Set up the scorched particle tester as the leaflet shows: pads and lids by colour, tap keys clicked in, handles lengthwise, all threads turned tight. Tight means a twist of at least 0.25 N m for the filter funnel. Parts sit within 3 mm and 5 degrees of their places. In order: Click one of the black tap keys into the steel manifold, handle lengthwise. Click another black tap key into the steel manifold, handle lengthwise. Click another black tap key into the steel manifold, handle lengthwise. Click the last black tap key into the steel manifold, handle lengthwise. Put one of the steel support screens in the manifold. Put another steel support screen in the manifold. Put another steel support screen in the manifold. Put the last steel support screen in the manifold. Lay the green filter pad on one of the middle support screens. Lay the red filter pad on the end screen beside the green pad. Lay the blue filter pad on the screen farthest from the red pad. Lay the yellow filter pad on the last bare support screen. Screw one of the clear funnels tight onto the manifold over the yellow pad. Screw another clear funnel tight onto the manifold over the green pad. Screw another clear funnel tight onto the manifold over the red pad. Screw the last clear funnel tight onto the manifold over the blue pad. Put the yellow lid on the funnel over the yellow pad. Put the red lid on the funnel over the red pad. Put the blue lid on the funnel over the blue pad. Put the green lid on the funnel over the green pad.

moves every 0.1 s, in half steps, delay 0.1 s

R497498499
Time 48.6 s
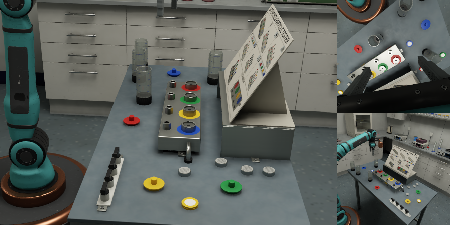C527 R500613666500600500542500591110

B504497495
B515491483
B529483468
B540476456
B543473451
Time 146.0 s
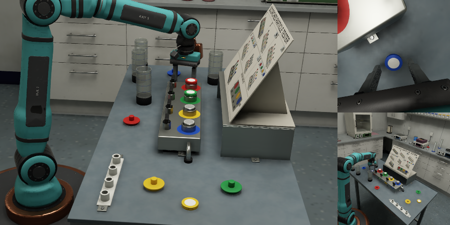C527 R518693686500600500405500533062

R498516501
hold
hold
hold
R496498499500500500460
R496498499500500500460
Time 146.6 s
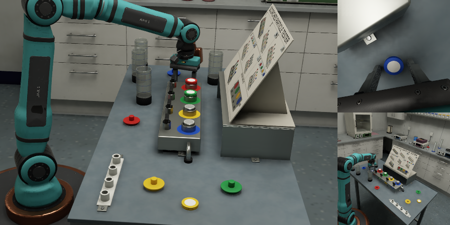C527 R518695686500600500405500533062

R497498499500500500460
R497496499502500499460
R497494499502500499490
R497478499500500500490
R499458496500500500490
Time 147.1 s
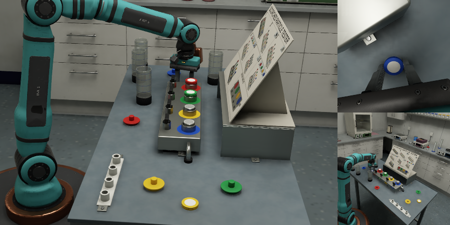C527 R518695686500600501405499533043

R498432488500502500500
R498416477500504500500
R496410461499506498500
R496414442500508500500
R496420418500510500500
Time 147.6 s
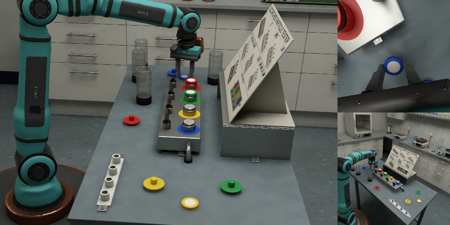C527 R518680681500600500406500535043

R496428401498510501500
R497440386498510501500
R495452376498512501500
R496464367498512501500
R496470365497512499500
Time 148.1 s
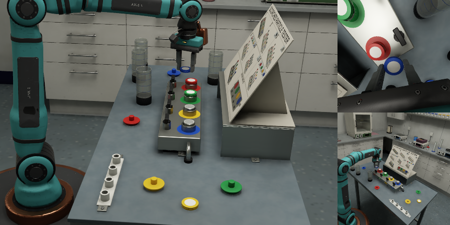C527 R518666658499600501410499543043

R495478363497510499500
R494486362497510499500
R494492362498512501500
R496494361498512501500
R496496361498512501500
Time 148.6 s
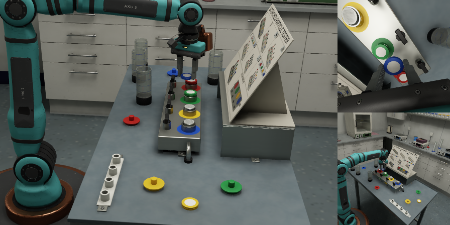C527 R518663628499600501414499550043

R496498359497510499500
R494500360497510499500
R494502362497512499500
R496506361498512501500
R497510363498512501500
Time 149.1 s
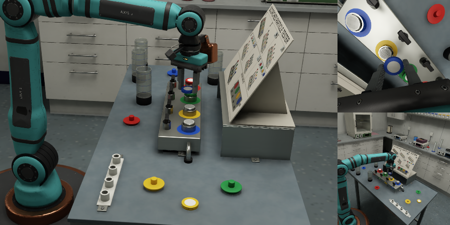C527 R517663598500600501418499558043

R496516367498510501500
R496522378497508499500
R496530408
R496534442
R497526475498502501500
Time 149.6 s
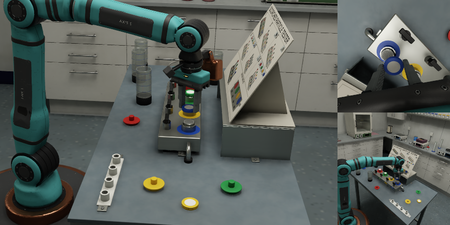C527 R517668572500600501422499563043

R499512492
hold
hold
hold
R498504501
R496510501
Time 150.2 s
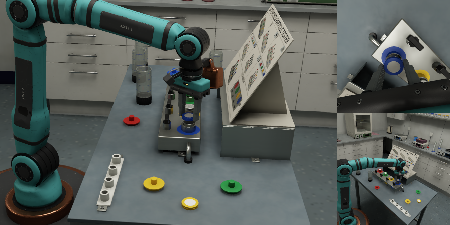C527 R517670570500600500423500563043

R496516501
R498516501
R498514501
R497512499
R497508499
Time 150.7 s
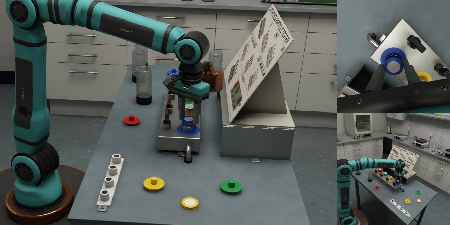C527 R517674570500600500423500563043

hold
hold
hold
R498498501500500500519
hold
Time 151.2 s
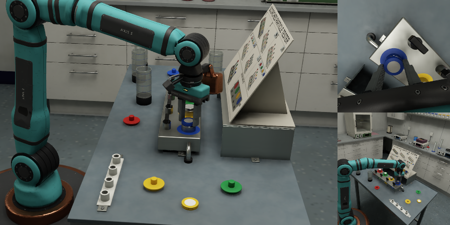C527 R517675570499600500423500563044

hold
hold
R498490501
R497476499
R498464482
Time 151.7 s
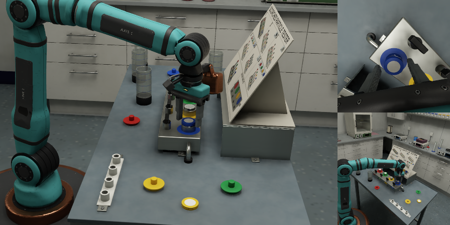C527 R517674570499600500423499563062

R497462456
R495474423
R494488396
R494500379500502500500
R495508370
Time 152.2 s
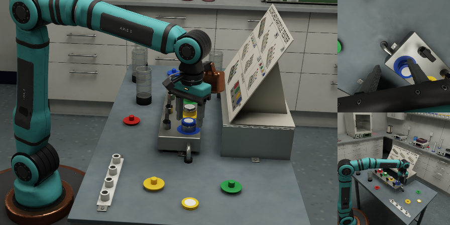C527 R517669553499600500423499563062

R495516368
R495520368499502498500
R493522370
R494524372497504499500
R494528372
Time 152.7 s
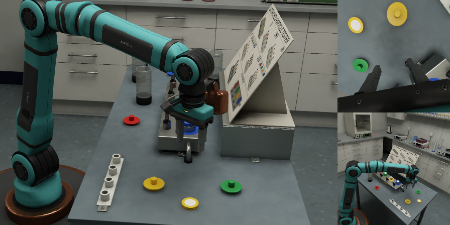C527 R516674524500600501424500565062

R494532372498502501500
R494538377498502501500
R494544385
R497548410
R498548441
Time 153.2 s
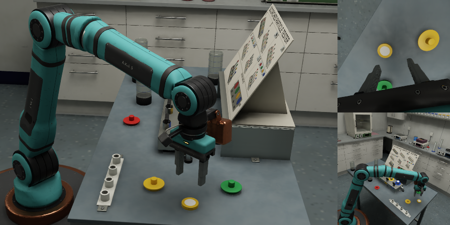C527 R515683498500600501425499566062

R498536471
hold
R499504498500502500500
R499498503
hold
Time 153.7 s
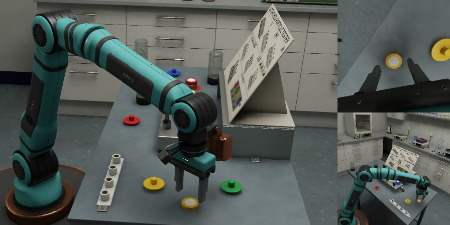C527 R515688494500600501425499566062

hold
hold
hold
R499498504
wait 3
R501516502
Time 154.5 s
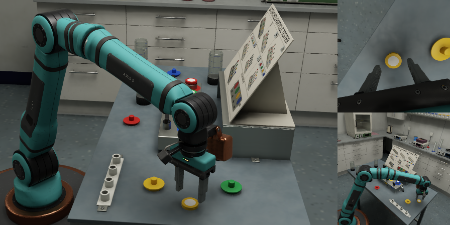C527 R515688494500600501425499567062

R500536500
R500542500
R500532500
R501514502
hold
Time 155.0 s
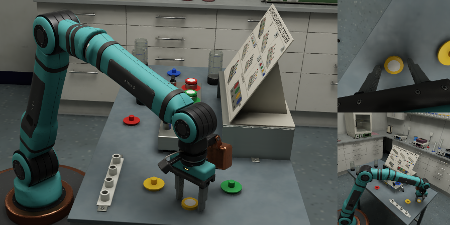C527 R516695494500600501425499567062

R499500503
hold
hold
R498498501499500498460
R500498500499500498460
R499496503500500500460
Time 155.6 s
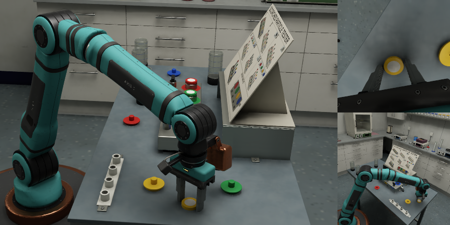C527 R516695494500600501425500567043

R499496503500500500490
R499494503500500500490
R500480506500500500490
R501464519
R501446549
R502438582
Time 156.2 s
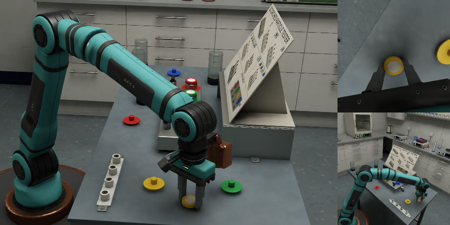C527 R516692496500600501425500567043

R504436609
R504442622
R504446628
R505450630
R505452632
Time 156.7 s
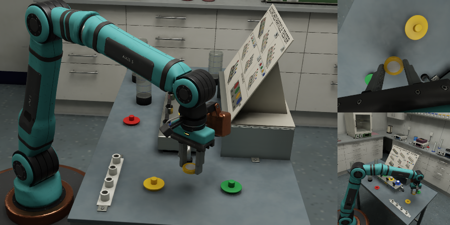C527 R517679520500600500425500567043

R504454633
R504456633
R504458633
R504462635
R504462635
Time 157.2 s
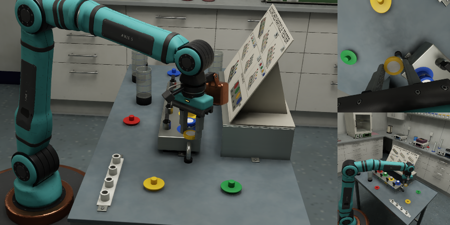C527 R518670549500600500425500567043

R504464635
R504468635
R505476637
R504484635
R503500626
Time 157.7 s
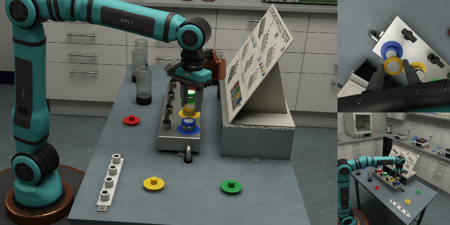C527 R519663579500600500425500567043

R502518610
R502534576
R500540542
R500530517
hold
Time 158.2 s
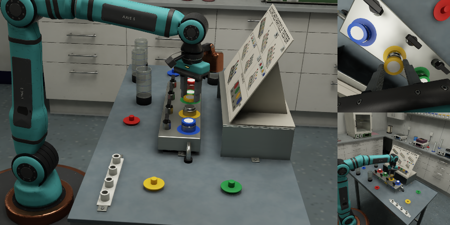C527 R519669598500600500425500567043

hold
hold
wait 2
R497498497
hold
hold
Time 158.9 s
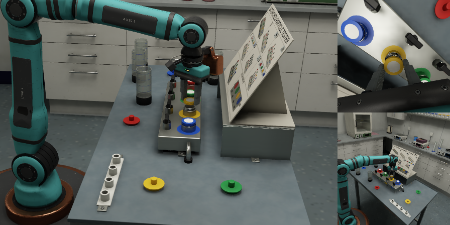C527 R519670598500600501425500567043

hold
R497504499
R496510499
R496516499
R496514499
R497514499
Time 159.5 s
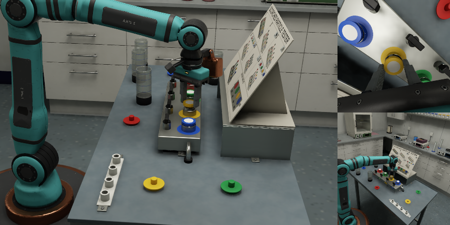C527 R519673598500600501425500567043

R497514499
hold
hold
hold
R498498501500500500535
hold
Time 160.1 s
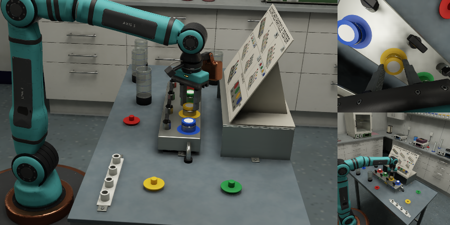C527 R519675597500600501425500567043

hold
hold
R497494499
R497480499
R496462501
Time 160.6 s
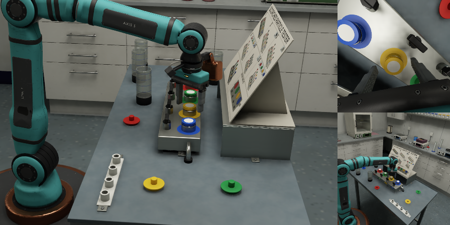C527 R519674597500600501425499567078

R489436510
R482418521
R469414539
R456422554
R444436574
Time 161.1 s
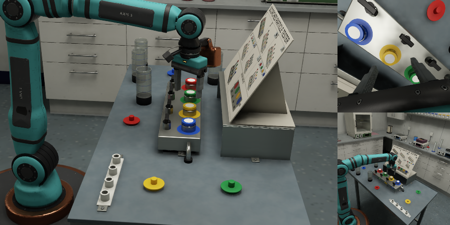C527 R516660602500600500425500566078

R431448587
R426464595
R422474601
R421484603
R421490603
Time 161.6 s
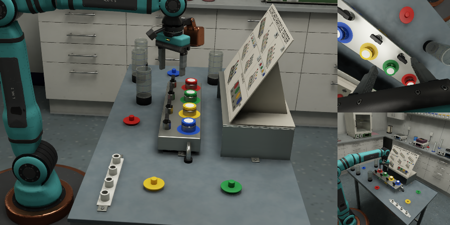C527 R501651622500600500425500567078

R421496603
R421502603
R425512598
R434524588
R452532562
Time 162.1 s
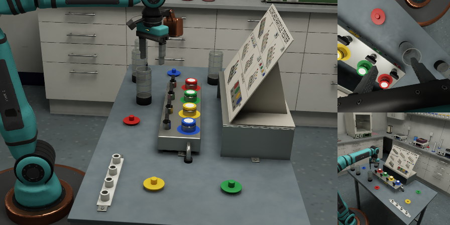C527 R484651644500600500425500567078

R471534538
R486526516
hold
R496502501500500500500
hold
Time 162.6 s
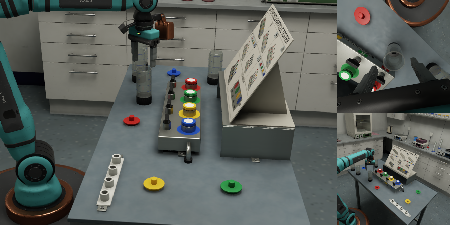C527 R479657650500600500425500567078

hold
R501516502
R501534502
R501544502
R498540501
